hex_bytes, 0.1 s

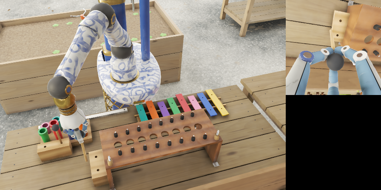R -264 769 616, 6 100 0, 99 -6 -10, 4, tips 0 -8 146, 10 6 146, -10 6 146. Base. Camera 1040, -2 67 74, 100 3 0

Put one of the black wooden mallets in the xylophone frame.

7CC8848697EF8007DEFFF800800800800800800800800800800800800
